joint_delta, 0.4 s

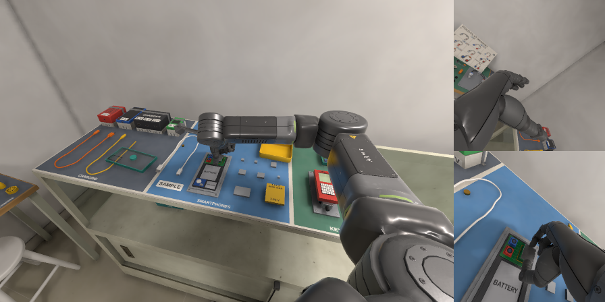R joints 84 49 -89 103 48 -95 100, 519 -292 24, 2 -2 -100, 68 -73 2, 16, tips 17 25 107, 17 67 108, 7 45 65, -10 41 58, -22 41 53. L joints 32 42 37 130 52 -82 94, 412 406 376, 80 -59 -1, -59 -80 -4, 96, tips 15 12 123, 21 -106 124, 4 -106 125, -13 -107 122, -28 -104 102. Torso joints 381. Base. Head -32 39. Camera 65 -44 473, 66 -41 -63, -52 -85 0

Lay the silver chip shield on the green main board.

R489518505513495530501485t500502498i500495499m500500500r500500500l500500500 B500500500 E500500
